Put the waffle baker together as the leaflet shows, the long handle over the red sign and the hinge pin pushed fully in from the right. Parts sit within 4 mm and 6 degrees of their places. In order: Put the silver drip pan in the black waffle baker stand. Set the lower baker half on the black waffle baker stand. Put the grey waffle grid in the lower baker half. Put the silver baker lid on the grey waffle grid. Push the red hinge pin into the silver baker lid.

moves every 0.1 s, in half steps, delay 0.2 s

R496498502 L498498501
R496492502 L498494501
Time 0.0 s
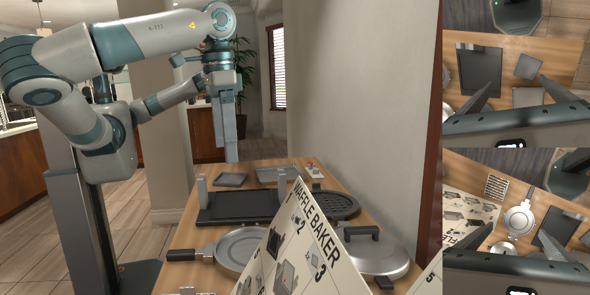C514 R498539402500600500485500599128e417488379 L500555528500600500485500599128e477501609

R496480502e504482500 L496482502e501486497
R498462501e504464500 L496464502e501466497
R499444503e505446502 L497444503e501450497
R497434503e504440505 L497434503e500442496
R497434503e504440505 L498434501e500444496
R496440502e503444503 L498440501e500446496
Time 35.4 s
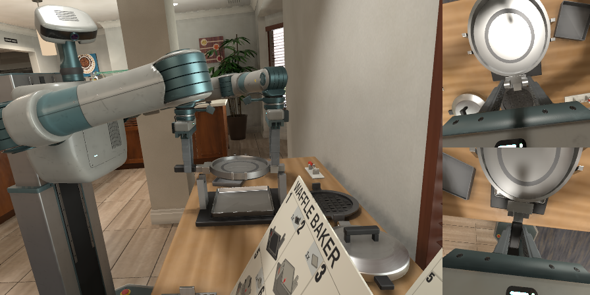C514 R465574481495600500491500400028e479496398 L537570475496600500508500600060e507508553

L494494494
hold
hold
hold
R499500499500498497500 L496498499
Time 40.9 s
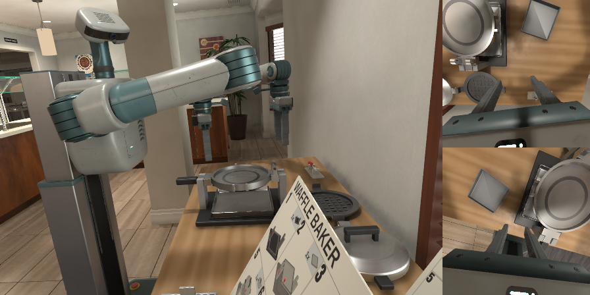C514 R480572508500600500509500400046e508494429 L552564514500600500492500600080e509503587

hold
hold
hold
hold
hold
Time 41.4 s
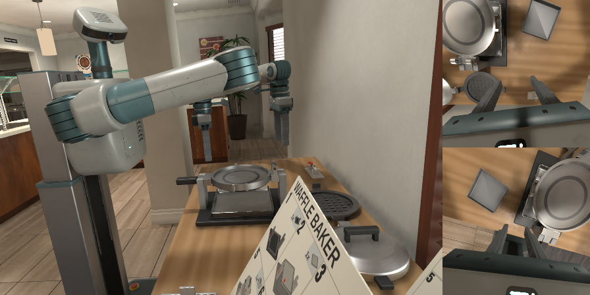C514 R480573508500600500509500400046e507494429 L552565515500600500491500600080e509504587

hold
hold
hold
R506496491500496500500 L500500497500496500500
R519494482500490500500 L503504493500490500500
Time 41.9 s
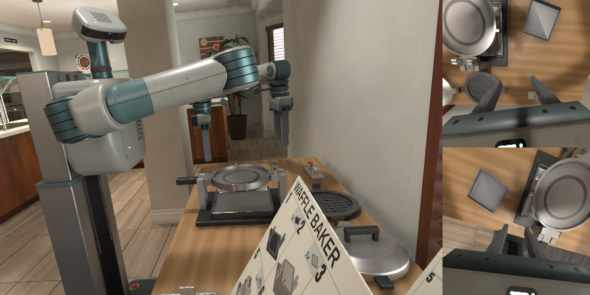C514 R480573508500600500509500400046e507494429 L552565514500600500491500600080e509504587

R542490466500482500500 L510512490500482500500
R563488451500474500506 L517518486500474500472
R583484434500464500500 L522524482500464500500
R596482425500458500500 L526528482500458500500
R602480419500456500500 L528530480502456499500
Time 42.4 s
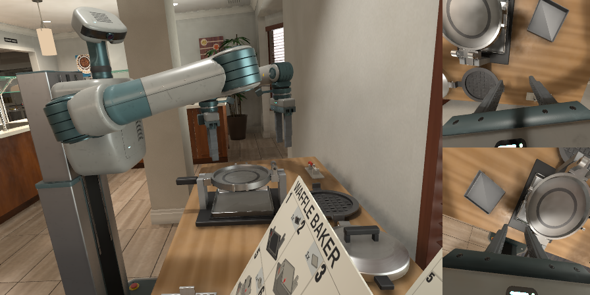C514 R488571502500600500521500402052e507495422 L554567513500600500479500598057e510505585

R606478418500454500500 L529530479502454499500
R606478418502454499500 L529530479499454498500
R606480418500454497500 L528532480499454498500
R606484418499454498500 L529532482499454498500
R606488418499454498500 L529532482500454500500
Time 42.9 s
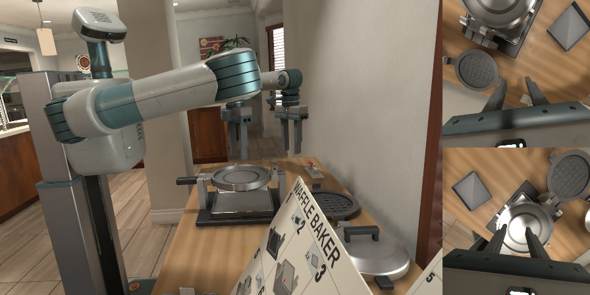C514 R511567485500600501552501415052e504497402 L561574508500600500448500585052e512508579

R608492417499454498500 L529532479500454500500
R608496417499452498500 L529532479500454500500
R606500418499454498500e490512472 L529532479500454497500
R604508422499454498500e495516482 L529530482500454497500
R601524424500456497500e497524485 L527528483500458497500
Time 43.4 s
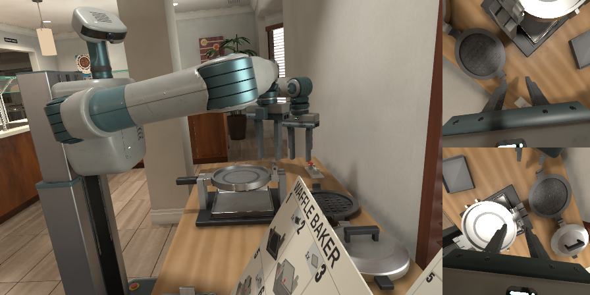C514 R535565467499600500578501438052e501501390 L568582504499600500422499562052e514512571

R596542428500458497500e502532496 L526526484499460498500
R589562432499460498500 L523526484499462498500
R586574435499462498500 L521526485500462500500
R582582440499464498500 L521522485500464500500
R581586441500466497500 L521522485500466500500
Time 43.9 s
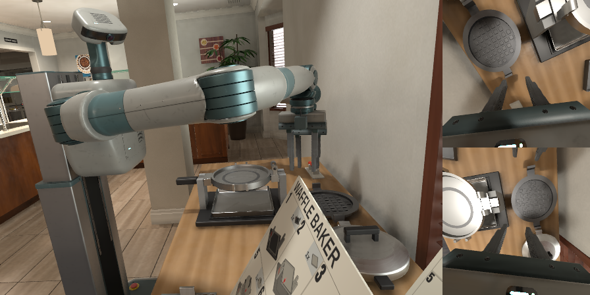C514 R556573451499600500594501465052e500506386 L574588501500600500406500535052e516517564

R574582445499468496500 L520522486499468498500
R564572452499472496500 L516520488499472498500
R546554465498478497500 L513514494500480497500
R531536478499486498500 L508506497502486499500
R516516491499492498500 L502502499
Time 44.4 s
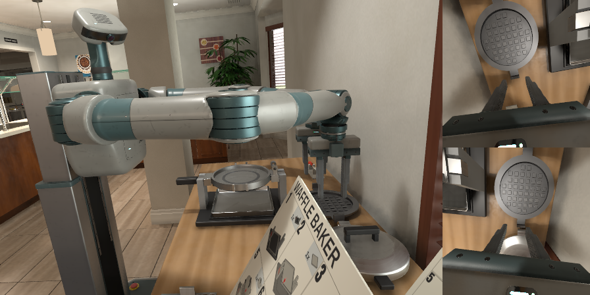C514 R573591438499600501599501489052e502516390 L579594498500600500401500511052e517520557

hold
hold
R498500501 L498498501499500498500
hold
hold
hold
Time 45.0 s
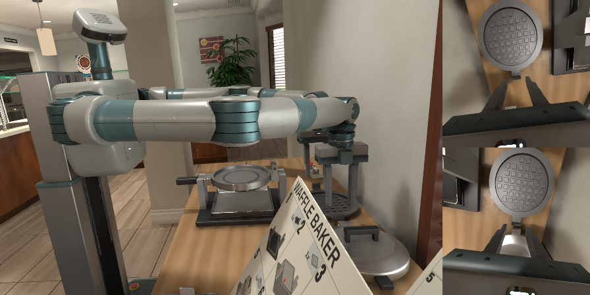C514 R576594436500600500600500493052e503519392 L580594497500600500400500506052e517520555

hold
R498496504
L498496504
R498496504
hold
hold
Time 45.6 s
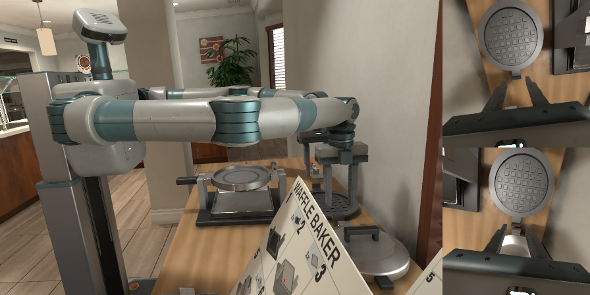C514 R576594437500600500600500493052e503519393 L580594497500600500400500506052e517520555

hold
R497506502 L496508501
R497516502 L496518501
R496534501500498500500 L496536501
R496548501 L496548501
R496552501 L496552501
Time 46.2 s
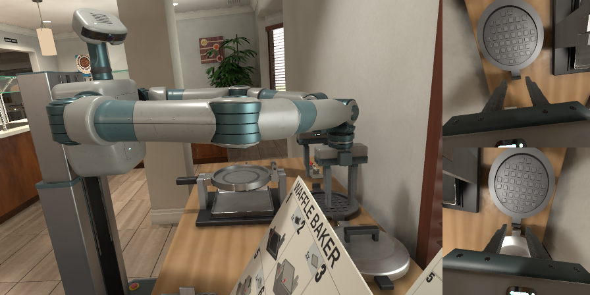C514 R576596437500600500600500493052e503520393 L580596498500600500400500506052e517521555

R497546502 L497546500
R497532502 L498532501
R498520501 L497522500
hold
hold
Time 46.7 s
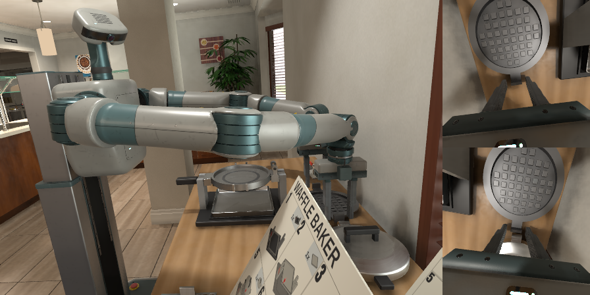C514 R576606437500600500600500494052e503525394 L580606497500600500400500506052e516527554

hold
hold
R497498502499500498460 L497498502500500500460
R496498501500500500460 L497498502500500500460
R497498500500500500463 L497498502500500500460
L498498501500500500490
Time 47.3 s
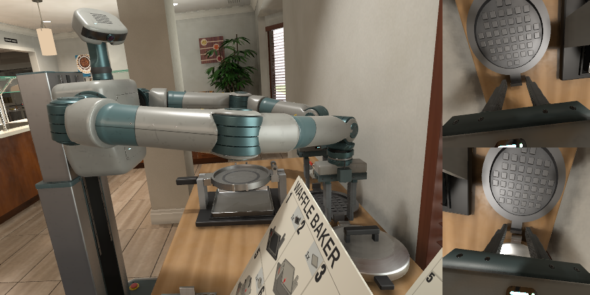C514 R576607437500600500600500494037e503526394 L579607497500600500400500506050e516528554

R497492500 L498492501500500500490
R497482500 L498484501500500500490
R497464500 L498464501
R496440501 L497440502
R494414502 L495416503
R493394500 L494396502
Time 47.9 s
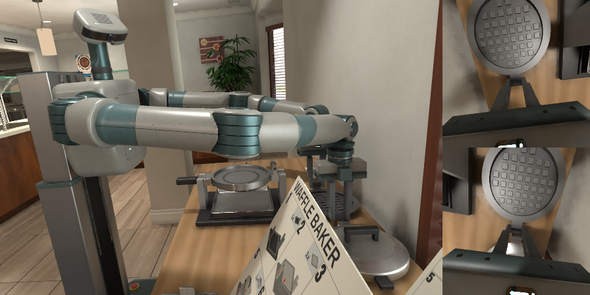C514 R576605437500600500600500494030e503525393 L580605497500600500400500506030e516527554

R490380502 L490382502
R484372502 L485372503
R472370502 L476370504e496424512
R460372506 L463372506e495430521
R440386508 L444388510e493436535
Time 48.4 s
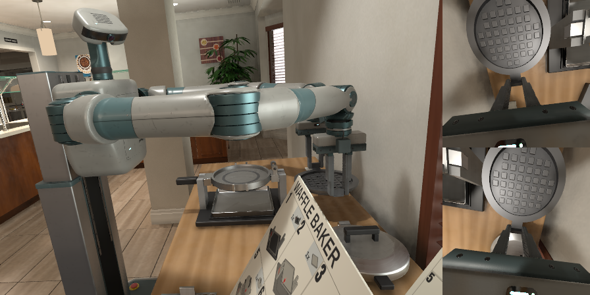C514 R575584437500600500600500494030e502513391 L579584498500600500400500506030e517515557

R419410510 L420410512e488452552
R397440514 L401440516e486472566
R379464516501500502500 L382464517500500503500e483484573
R366484518 L372482519500502503500
R362492519501500502500 L365492520
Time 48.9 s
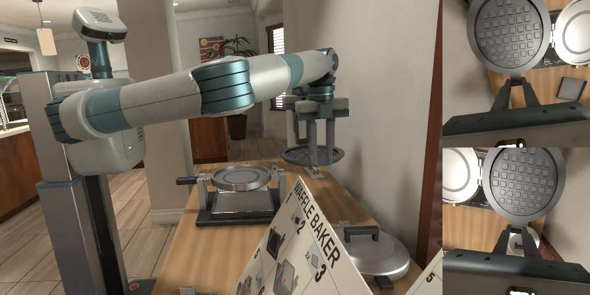C514 R562562439501600500600499493030e498501382 L566562499501600500400501506030e514501567

R360496520 L363496521
R359498519e471496455 L360496520500502503500
R360500520e475494464 L363498521
R363504518500500503500e478496469 L365502520
R375510517e485500479 L378508518
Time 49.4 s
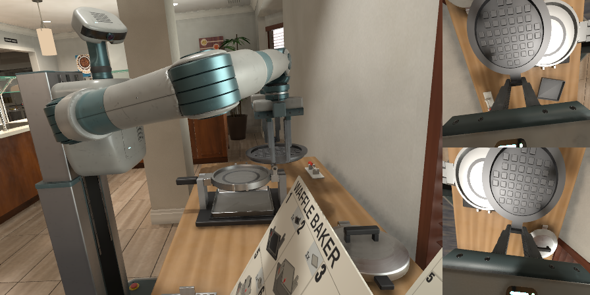C514 R533560443501600500600499492030e490499369 L538560503501600500400501507030e510500583

R397516514e491502487 L398514515500502503500
R426520510 L425518511
R453522506 L454522508500502503500
R475518503 L476516504
L490510502
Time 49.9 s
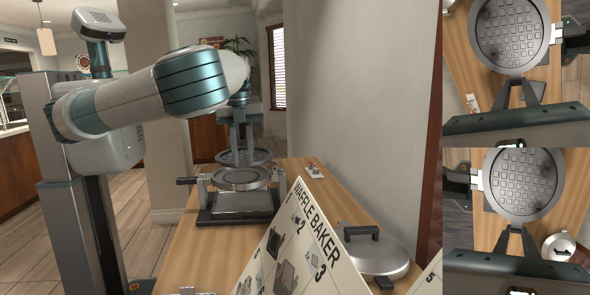C514 R509562446501600500600499491030e486499364 L514563506501600500400501507030e507500591

R496504501
hold
hold
hold
R498504501 L497502502
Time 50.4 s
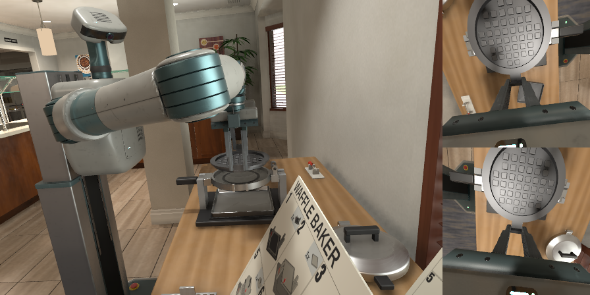C514 R506565446500600500600500491030e486500364 L511565507500600500400500508030e507501591

R498510501 L497508502
R498522501 L497520502
R498532501499498498500 L497532502
R498542501 L497540502
R498544501 L497542502
R497540500 L497538502
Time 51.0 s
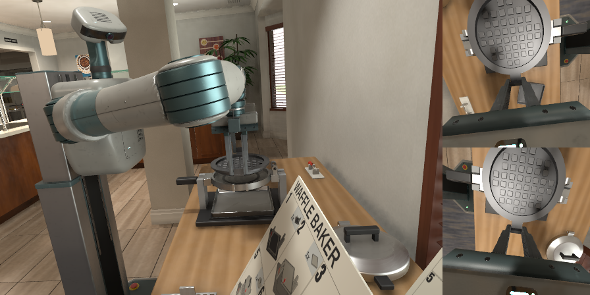C514 R506569447500600500600500491030e487502364 L511569507500600500400500508030e507503591

R499534498 L496532501
R499524498 L497522500
R500518500500498500520 L496514501500500500520
L497508502
R498504501
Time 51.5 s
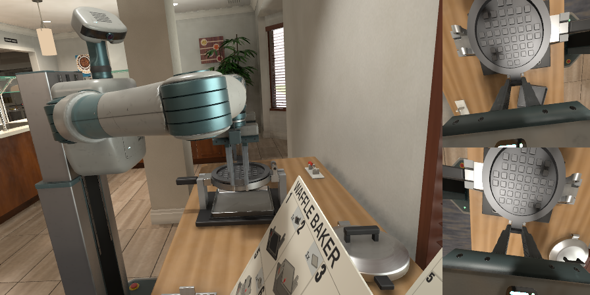C514 R506577447501600500600499491031e487507364 L511577507500600500400501508030e508508591

hold
hold
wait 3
R498490501 L497490500
R498480501 L497478500
R502462499499496498500 L498460501
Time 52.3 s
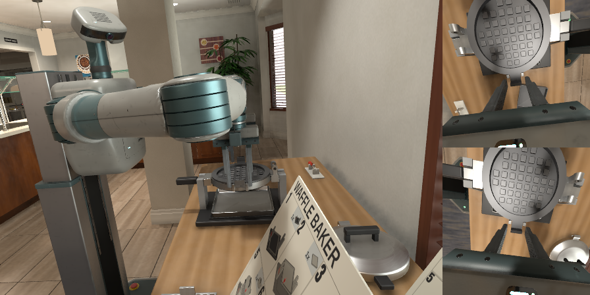C514 R506578446501600500600499492050e487508364 L511577507500600500400500508050e508509592

R507450495500492500500 L501448504
R525448483500482500500 L505444511
R545458471500470500500 L512448521
R574480453500452500500e487496485 L520464532e486480525
R594502439500438500492 L526480540e481486535
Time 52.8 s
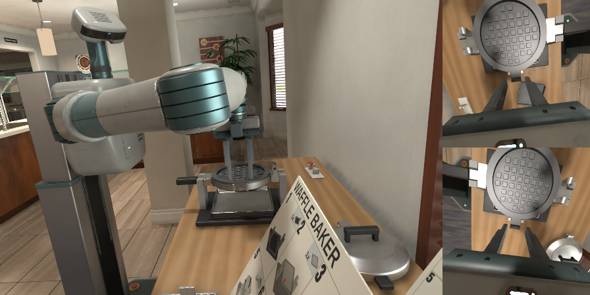C514 R508570446501600500600499496050e486504363 L511570508501600500400501508050e507505592

R610520427498426501500 L531494547e480500538
R617530423499420498500 L532500549e480508538
R622534419499418498500 L533502550
R622538419499418498500 L531504551
R623538418498418497500 L532504553
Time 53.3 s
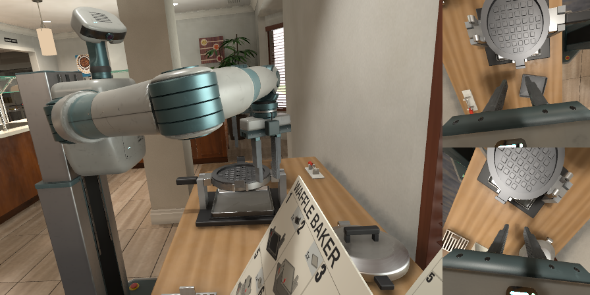C514 R528570433499600501591500541042e484506360 L517565516500600500400500508050e503502600

R624538420498418497500 L532504553
R623538421498418497500 L532504553
R621538422498420497500 L531504551
R609536428498426497500 L529502545
R596530438498436497500 L526502540
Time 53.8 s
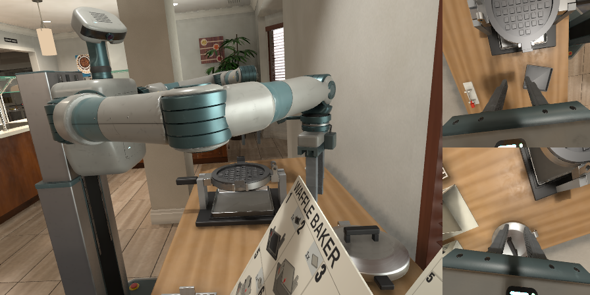C514 R555579416499600501551500586042e487512364 L525567527500600500400500508050e498505608

R571522455498452497500 L518500529
R547514469498468497500 L509500520
R525506483498482497500 L505498511
L501498504
hold
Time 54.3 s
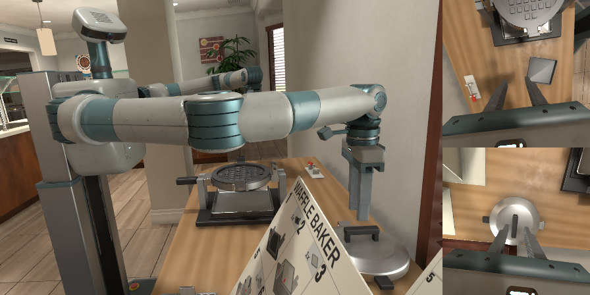C514 R574585403499600500509500600042e494516374 L530567535500600500400500508050e495506613

hold
hold
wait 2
L499498498
hold
hold
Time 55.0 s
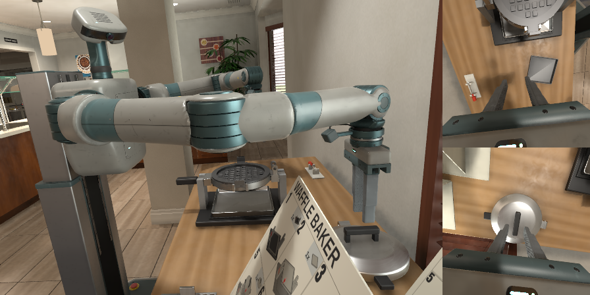C514 R576585402500600500506500600042e495516374 L531567536500600500400500508050e495506613

hold
R496508501 L497498500
R496520501
R494538502
R496550501502502499500
R494556499
R494550499
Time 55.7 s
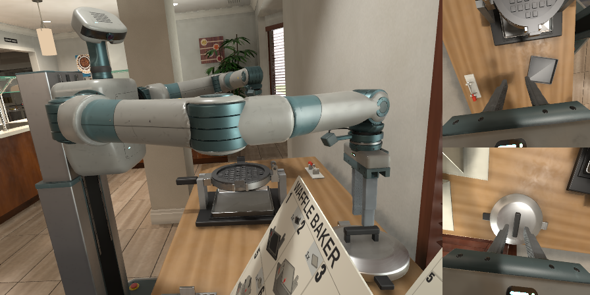C514 R576589402500600500506500600042e494518374 L531567536500600500400500508050e495506613

R497536500500500500500
R498524501
R498510501
hold
hold
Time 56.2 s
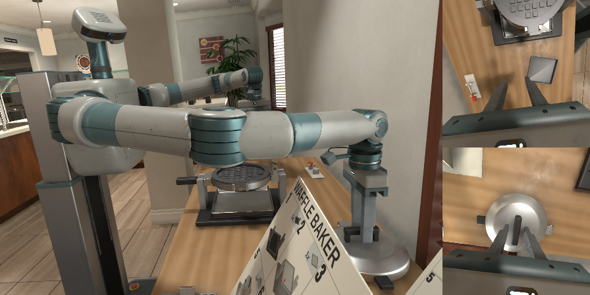C514 R575599402500600500506500600042e494523374 L531567535500600500400500508050e495506613

hold
hold
R498498501500500500460
R498498501500500500460
R498498501500500500463
hold
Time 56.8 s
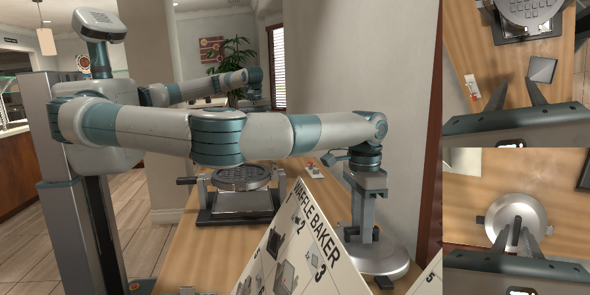C514 R575599402500600500506500600021e494523374 L531567536500600500400500508050e495506613

R498496501
R498488501
R497478500
R497454500
R497430502
R490410510502504499500
R481400518500510500500e500450497 L496498501
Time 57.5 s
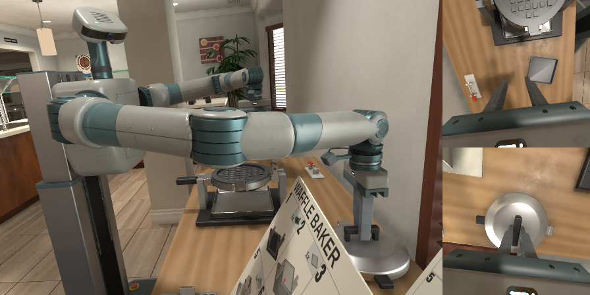C514 R575596402500600500506500600018e494521374 L531568535500600500400500508050e495506613

R470402531500520500500e495446493
R459410546500528500500
R445422561500536500500
R438426568500540500500
R433430574500544500500
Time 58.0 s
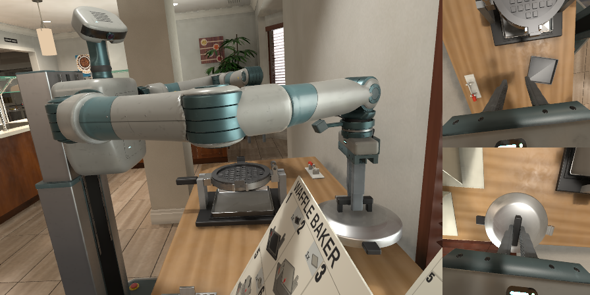C514 R571579407500600500517500599018e493512371 L531568535500600500400500508050e495506613

R431432576501544502500
R431432576501544502500
R431432576503544500500
R431434576502544499500
R431436576500544500500
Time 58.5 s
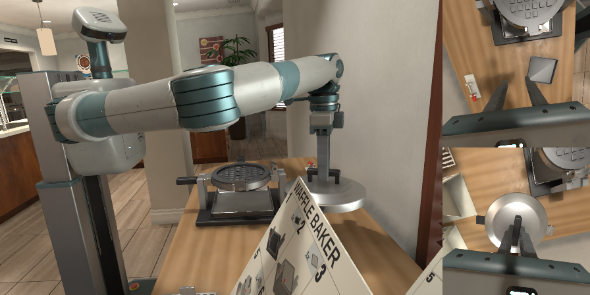C514 R557566422500600500547500588018e491505369 L531567535500600500400500508050e495506613

R431444576500546500500
R432454577500546500500
R431468576500546500500
R431478576501544502500
R431486576501544502500e515480531
